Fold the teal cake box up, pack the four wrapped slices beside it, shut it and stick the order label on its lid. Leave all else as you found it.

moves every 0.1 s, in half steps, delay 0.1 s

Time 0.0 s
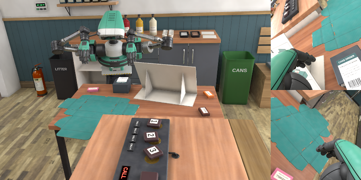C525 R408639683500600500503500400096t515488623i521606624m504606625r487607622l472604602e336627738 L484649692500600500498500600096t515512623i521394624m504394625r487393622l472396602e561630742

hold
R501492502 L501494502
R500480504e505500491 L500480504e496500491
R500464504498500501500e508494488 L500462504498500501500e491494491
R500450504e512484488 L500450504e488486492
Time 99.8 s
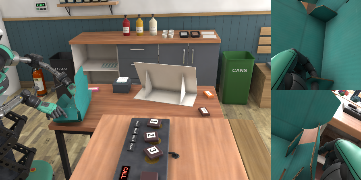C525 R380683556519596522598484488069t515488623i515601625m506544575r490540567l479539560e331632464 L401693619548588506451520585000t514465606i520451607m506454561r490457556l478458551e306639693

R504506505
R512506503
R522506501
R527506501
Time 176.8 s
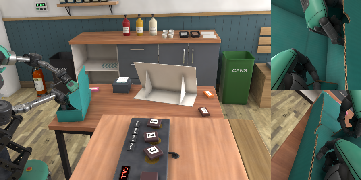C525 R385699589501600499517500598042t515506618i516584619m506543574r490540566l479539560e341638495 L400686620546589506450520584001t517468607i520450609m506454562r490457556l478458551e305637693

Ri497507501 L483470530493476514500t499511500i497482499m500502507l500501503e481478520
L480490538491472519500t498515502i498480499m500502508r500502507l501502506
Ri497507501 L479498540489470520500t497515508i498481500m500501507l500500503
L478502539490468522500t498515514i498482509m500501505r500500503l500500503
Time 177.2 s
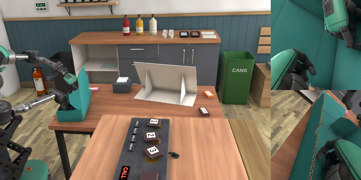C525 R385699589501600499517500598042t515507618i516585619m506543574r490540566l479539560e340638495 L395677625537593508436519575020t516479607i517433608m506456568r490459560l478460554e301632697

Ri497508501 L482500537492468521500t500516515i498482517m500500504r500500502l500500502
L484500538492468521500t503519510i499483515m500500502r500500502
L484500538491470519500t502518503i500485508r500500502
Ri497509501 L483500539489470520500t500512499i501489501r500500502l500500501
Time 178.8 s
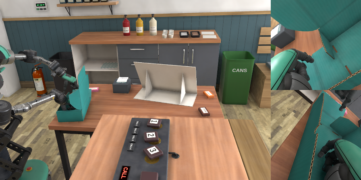C525 R386699589501600500518500598045t516507619i513591620m506543574r490540566l479539560e340637495 L381686643497600500400497497072t515513623i516394623m506456574r490460566l479461560e295632700

Rt499502500i501499501 L567514493
Ri501498501 L562506487
L549506482
Rt498502500i501497500 L521504475t500498501
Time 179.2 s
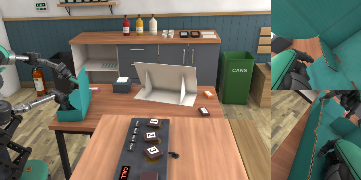C525 R386699589501600500518500598045t516507618i514591620m506543574r490540566l479539560e340637495 L393689642496600500400496497074t515514622i516394623m506456574r490460566l479461560e304636694

Ri501496500 L498504468t500497501
Rt497502500i501495500 L487504458
Ri501494501 L486506449
Rt497503500 L494504448
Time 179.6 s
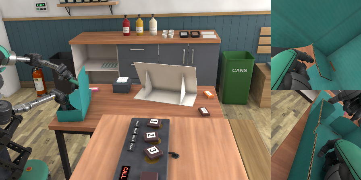C525 R386699589501600499519501598045t516506618i514590619m506543574r490540566l479539560e341637495 L394689635497600500400497497071t513511623i516394623m506456574r490460566l479461560e307638691

Ri502493501 L500504447t503501500e525506478
Rt497504500e498506501 L503506444t503502500e528506474
Ri502492502 L504504441t506502500i501501501
Rt496505499 L505502458t507504499
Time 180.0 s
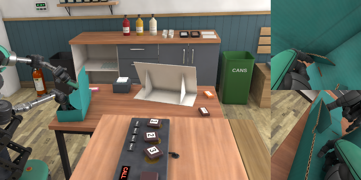C525 R386699589501600499519501598046t516506619i514589619m506543574r490540566l479539560e341637495 L393689625497600500400497497068t511509624i514395624m506456574r490460566l479461560e312639687

Ri502491501 L503502488t505504499i501499500
L501502535t503504499
Ri502490501 L500502577
Rt497503500i501490501 L496496601499502503500t499503499i500498499
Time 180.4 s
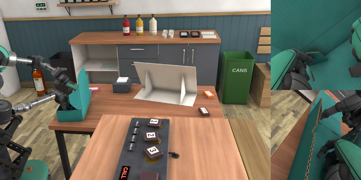C525 R386699589501600500519500598043t515508618i515589619m506543574r490540566l479539560e341637495 L392689622497600501400497497071t518512623i516396624m506456574r490460566l479461560e313640686

Ri501489501 L491492605500506504500
L487486592501508506500t498500500e451464547
Rt498503500i502488500 L484484571500510509500t498498500i500498499
L492490539t498498500
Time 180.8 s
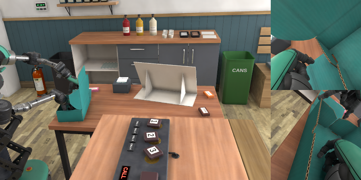C525 R386699589501600500519500598043t514508618i514589619m506543574r490540566l479539560e341637495 L389687642495600501400495501072t517514622i516397625m506456574r490460566l479461560e301634696

Rt498502500i502488500
Ri502489501 L504502500501502502500t499500500
Ri502489501
Rt499502501i502489501
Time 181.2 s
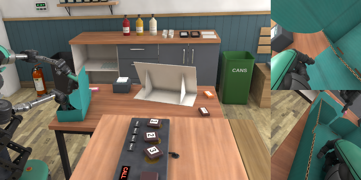C525 R386699589501600500519500598042t514508618i515587619m506543574r490540566l479539560e341637495 L387685647492600501400492504070t515512623i516398625m506456574r490460566l479461560e298632699

hold
hold
hold
Ri501492500
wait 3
Rt499502500i500493501
Ri500494501
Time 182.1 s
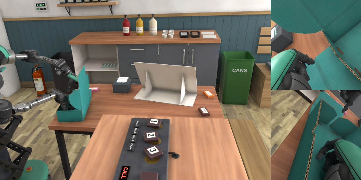C525 R386699590501600499519501598041t514508619i516584619m506543574r490540566l479539560e341636495 L387685647492600501400492505070t515512623i516398625m506456574r490460566l479461560e298632699

Rt500502500
Ri500495501
hold
Ri500496501
Rt500502499
hold
Ri500497501
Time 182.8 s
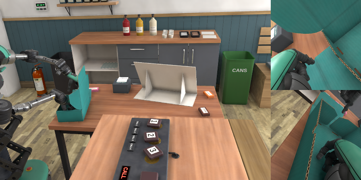C525 R386699589501600500518500598041t514508618i515584619m506543574r490540566l479539560e341637495 L387685647492600501400492505070t515512623i516398625m506456574r490460566l479461560e299632699

hold
Rt501501500
hold
Ri500498501
Rt501501501
hold
hold
Ri500499501
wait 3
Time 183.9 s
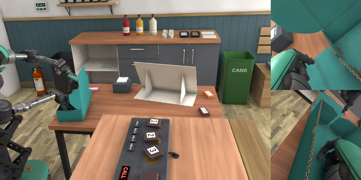C525 R386699589501600500518500598041t515508618i515585619m506543574r490540566l479539560e341637495 L387685647492600501400492505070t515512623i516398625m506456574r490460566l479461560e298632699

Rt501501500i500500501
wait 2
Rt500501501
hold
Ri499500502
hold
L501500511499500503500
Ri500501502 L490492535501504506500
L477486561500506509500
Ri500502501 L467490581498500510500
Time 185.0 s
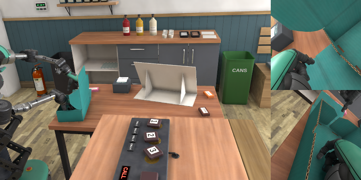C525 R386699589501600500518500598041t514508618i515585619m506543574r490540566l479539560e341637495 L386684650490600501401490506070t515512623i516398625m506456574r490460566l479461560e297630700

L462500586496494511500
Rt500501500 L467512577495486509500
L477530559496484506500
L487552534495490503500
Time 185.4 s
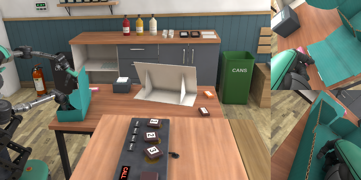C525 R386699589501600500518500598041t514509618i515586619m506543574r490540566l479539560e341637495 L377683667484599498401485502070t515512623i516398625m506456574r490460566l479461560e285625706

Rt499500501i499502502 L497564512492496502500
L504558494486498502500
L511540480478500501500
L517522466471500500500
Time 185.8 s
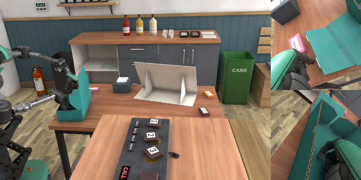C525 R386699589501600500518500598041t514508618i515585619m506543574r490540566l479539560e341637495 L375694670483598491401483498070t515512623i516398625m506456574r490460566l479461560e282626706

Ri500503501 L521510460467498500500
Ri500504501 L521504460467498500500
L518502457471500500500i501494498e509508496
L514498454479502503500i502492498e514504496
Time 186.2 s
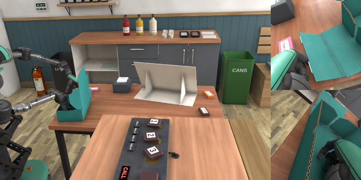C525 R386699589502600500518500598041t514508618i514585619m506543574r490540566l479539560e341637495 L378695663486594469401485500069t515512623i514400625m506456574r490460566l479461560e283628705

Rt499500500 L513484461487502501500i501493498
Ri500504501 L509474467495502503500i501494498
Rt499499500 L506470471500502504500
L508468470504502505500
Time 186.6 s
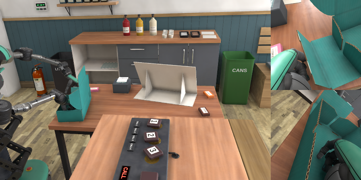C525 R386699589501600500518500598041t514509618i515586619m506543574r490540566l479539560e341637495 L379692654485590459401484502073t515512623i515392623m506456574r490460566l479461560e285629705

L508468465508502503500i502500500
Rt499499501 L507470464510502502500
Ri500505502 L507472462512502501500i505500501
L507476457512504501500
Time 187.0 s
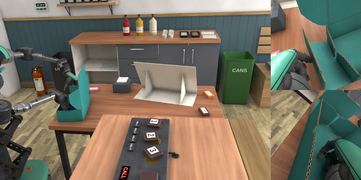C525 R386699589501600500518500598041t514508618i515585619m506543574r490540566l479539560e341637495 L380684648484592463402483501073t515512623i512392622m506456574r490460566l479461560e288628704

L506480455512504501500i506501501
Ri501506501 L506484451512504503500i507500501
L506490455511504504500i507500501
L505500473i507500501
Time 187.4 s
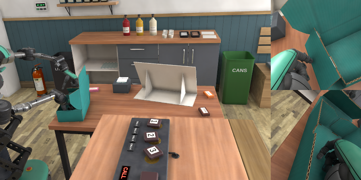C525 R386699589502600500518499598041t514508618i515585619m506543574r490540566l479539560e341637495 L380678641484595472401484499072t515512623i513394623m506456574r490460566l479461560e293628702

Ri501506501
hold
Li502500500
L506508495503502505500
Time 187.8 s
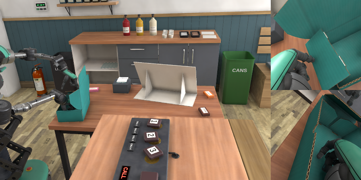C525 R386699589501600500519500598041t514509618i515586619m506543574r490540566l479539560e341637495 L380677637484595474401484500072t515512623i518394624m506456574r490460566l479461560e296629701

L510496482504504505500
L513488472509506505500i500501500
Rt499498500 L514484467509504505500
Ri500506501 L511484466508502503500
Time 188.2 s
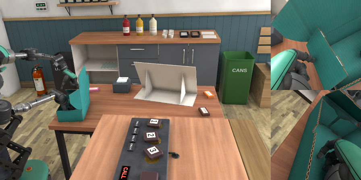C525 R386699589501600500519500598041t514509618i515586619m506543574r490540566l479539560e341637494 L381674634483596478401483501071t515512623i518395624m506456574r490460566l479461560e299629699

Rt498497501 L509486463507502501500i499499499
L506492466505502502500
L505498482i498499499
Rt499498501 Li499501500
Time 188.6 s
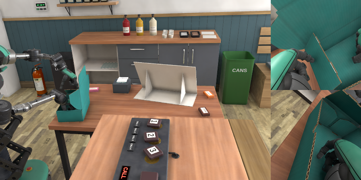C525 R386699589501600500518499598041t514508617i515586619m506543574r490540566l479539560e341637494 L382671627482597483402482502072t515512623i517395623m506456574r490460566l479461560e306629695

Ri500507502 L504504500i499504501
Li500506502
Li500508503
Li501508503
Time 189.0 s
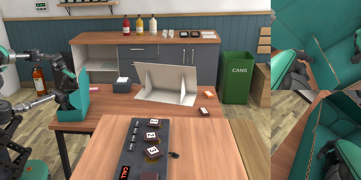C525 R386699589501600500518499598041t514508618i515586619m506543574r490540566l479539560e341637494 L382671627482597483402482502071t515512623i515396623m506456574r490460566l479461560e306629695

Ri500508501 Li501508502
hold
Rt499499501 Li501504501
L505506497
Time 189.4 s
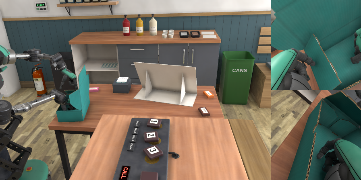C525 R386699589501600501518499598041t514508618i515586619m506543574r490540566l479539560e341637494 L382671627482597483402482502067t515512623i515404626m506456574r490460566l479461560e306629695

Ri500508501 L507512486i501502501
L508520474498500501500e515504489
Ri500508501 L509528472496500502500i501501500
L511534480496500502500i501500500
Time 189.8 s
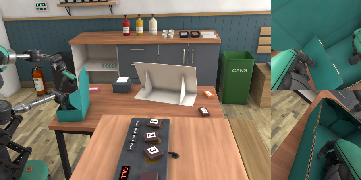C525 R386699589501600500518499598041t514509618i515586619m506543574r490540566l479539560e341637494 L382673624482597483402482502066t515512623i515406627m506456574r490460566l479461560e308630694

Rt499498501 L507538492496500502500i501498499
L505540497494500501500
L501540506492500502500i500497499
L498540514493500503500
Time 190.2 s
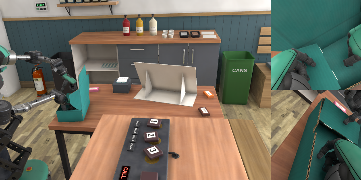C525 R386699589501600500518499598041t514509618i515586619m506543574r490540566l479539560e341637494 L383679621482596480402482502066t515512623i516405626m506456574r490460566l479461560e308633693

L491536519495500504500
L489532518495500504500i499501500
Rt499497501 L489532514
L492532506i498504501
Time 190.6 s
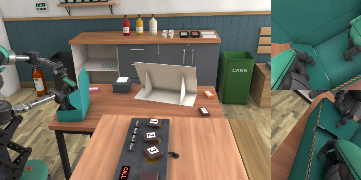C525 R386699589501600500518499598041t514509618i515586619m506543574r490540566l479539560e341637494 L380685623481595475402481503069t515512623i517401625m506456574r490460566l479461560e304634695

L494528505i498505501
hold
Li499503501r500499500
Lm501501500
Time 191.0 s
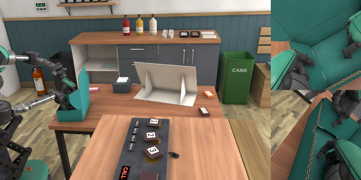C525 R386699589501600501518499598041t514509618i515586619m506543574r490540566l479539560e341637494 L380686623483595475401483504067t515512623i515405626m506456575r490460566l479461560e303635696

hold
Rt499496501 Lm501502499
Li499500500
L497524508i500499499r499500500
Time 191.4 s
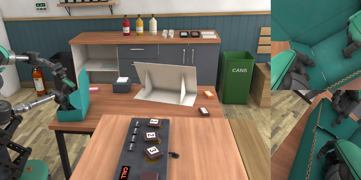C525 R386699589501600501518499598041t514509617i515586619m506543574r490540566l479539560e341637494 L380686623483596476401484504066t515512623i515406627m506456576r490459566l479461560e303635696

Li500498499m501501498
Li500497499
L498524505506496508500i500492498
L497526503519492507500i500491498m501502498r500501500
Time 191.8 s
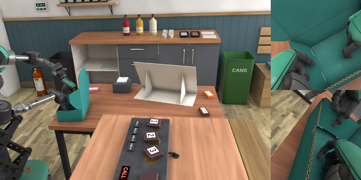C525 R386699589501600501518499598041t514509617i515586619m506543574r490540566l479539560e341637494 L380686623483596476401483504067t515512623i515404626m506456575r490459566l479461560e303635696

L499528503528490505500i500492498
L498526501532488503500i500495499m501502498
L498526501532488503500i499496499m501501497
L498526501534488502500i498495498e536502468
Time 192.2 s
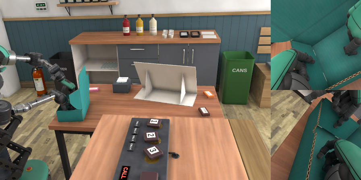C525 R386699589501600501518499598041t514509618i515586619m506543574r490540566l479539560e341637494 L380687623485599496401485496070t515512623i517398625m506457575r490460566l479461560e308635692

Rt500496501 L497526503533486500500
L497524503534486498500i496495497
Ri500508501 L497522503533484496500i496494497
L497520503531482495500i495493497
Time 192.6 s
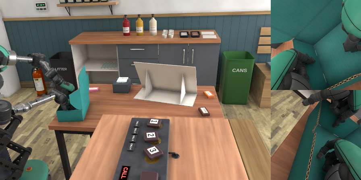C525 R386699589501600501518499598041t514509617i515586619m506543574r490540566l479539560e341637495 L380689624487597519402490486070t515512623i518398625m506456574r490460566l479461560e316636685

L497516503523484494500i495492496
Li494491496m501502499
Ri499509501 Li494491496
Li493491496
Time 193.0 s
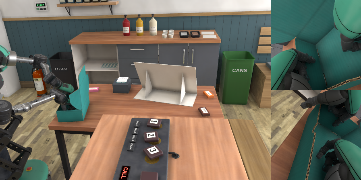C525 R386699589501600501518499598041t514509617i516586619m506543574r490540566l479539560e341637495 L380690624489595531402496479070t515512623i519396625m506457573r490459567l479461560e320637679

hold
Ri499509501 Li492492496r499502499
Rt500497501 Lm501500500
L501516506i491493496
L501518506i491494496r500502498
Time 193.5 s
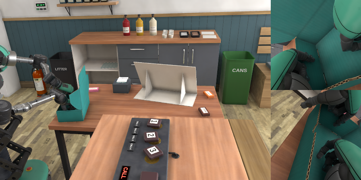C525 R386699589501600501518499598041t514509617i515586619m506543574r490540566l479539560e341637495 L380690624489595531402496479071t515512623i519394624m507458573r490459567l479461560e320637679

Ri499509501 L501522506i490494496m500499501
Rt501496501 L501526506
L500530504i489494496
Rt501496501i498509501 L500532504i489494495r499502498
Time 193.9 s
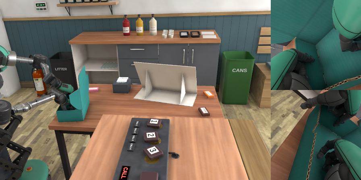C525 R386699589501600501518499598041t514509617i515587619m506543574r490540566l479539560e341637495 L380690624490595531402497479071t515512623i518394624m507457574r490460567l479461560e320637679

L500536504i488494495m499499501
Ri499508501 L500540504i488495495
Rt502496501 L497542503i487494495m499499501
L497542503m500499501r499502498
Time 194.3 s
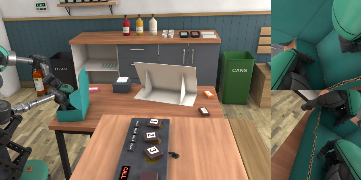C525 R385699589502600501518499598041t513509617i514587619m506543574r490540566l479539560e341637495 L380691624492595531402499478071t515512623i518396624m506457574r491460566l479461560e320638679

Li486493494
Rt503496501
Li485493494m500500499r498502498
hold
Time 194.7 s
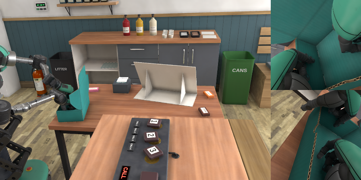C525 R385699589502600501518499598041t513509617i514586619m506543574r490540566l479539560e341637495 L380691623492595531402499478071t515512623i517396624m506456575r491460566l479461560e320638679

Ri500508501 Li484492494
hold
Rt504496501 Li483492493
L498542505r497503497
Rt504495501i500508501
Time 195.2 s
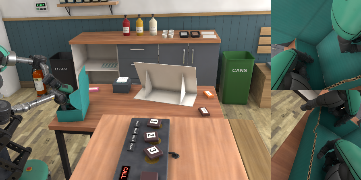C525 R385699589502600501518499598041t513509617i515587619m506543574r490540566l479539560e341637495 L380691623493595531402500479072t515512623i515393623m506456574r491460566l479461560e320638679

Li487496495r498501498
Ri500505501 Li498503501r499500499
Ri499503501 Li502507503
Ri499503501 Li503508504r500499500
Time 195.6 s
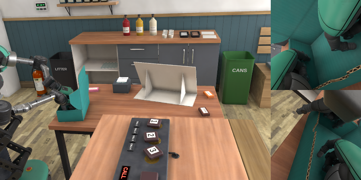C525 R386699589501600501518499598042t516510617i515590619m506543574r490540566l479539560e341637494 L380694622491594532402497479076t515512623i510387619m506456574r488463564l478461559e321639677

Ri499502501 Li503507503r500498500
Rt502495501 L505514515497494503500i504503502
Ri499501501 Li503500501r501498501
Lr501498502
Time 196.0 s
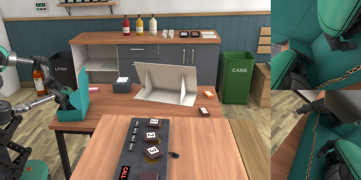C525 R386699589501600501518499598042t515509617i515589620m506543574r490540566l479539560e341637495 L379694622490594533402497478072t515512623i513395623m506456574r488462563l478461559e321639677

Rt501495501i499500501 Lr501498502
Lr501497503
Ri499499501
Ri500499501 Lt501500500
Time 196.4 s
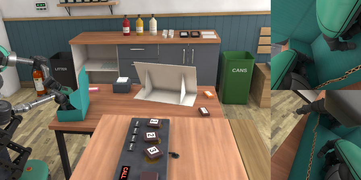C525 R386699589501600501518499598043t515508617i515589619m506543574r490540566l479539560e341637495 L379694622490594533403497478072t515512623i515395624m506456574r489461564l478461560e321639677

Rt502496501 Lr501497503
Ri500498501 Lt501499499
Lt501499500r501497503
Lt499500500r501497504
Rt501497501i500497501 L506508522493496503500t499501501
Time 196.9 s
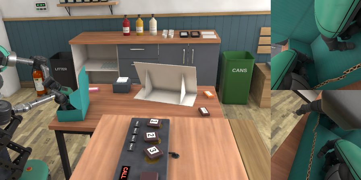C525 R386699589501600501518499598043t515508617i515588619m506543574r490540566l479539560e341637495 L379694621490594533402497478071t516511622i515395624m506456574r490460565l479461560e321639677

L504498522487496506500t500500501r501497504
Ri500496501 L504486522484498508500t501500500
L506476522482500508500
Rt501496501i500493501 L512460521483506510500e486472533
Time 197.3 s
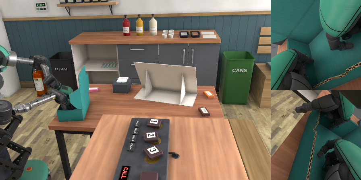C525 R386699590501600501518499598042t515510617i515591619m506543574r490540566l479539560e341637495 L378693622486595527402492480071t515512623i515395624m506456574r490459567l479461560e320639679

L522440523483516515500t499501500
Rt501494501i501490501 L526432523481518515500t499500500r500499502
Ri501489500 L519440518479516512500r499502499
Rt501494500 L515442524477512508500r499503498
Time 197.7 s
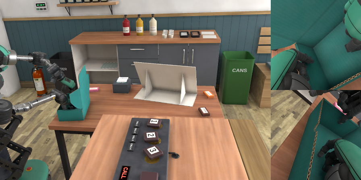C525 R386699591502600501518499598042t515510617i514591619m506543574r490540566l479539560e341637495 L381681626479596517402480493072t515512623i515395624m506456574r491457569l479461560e317633685

Ri501488500 L515444537476510509500
Ri502488501 L522446558476512511500
Rt501495501i502487501 L532452580479514512500r500500499
Ri502486501 L543460593483516510500
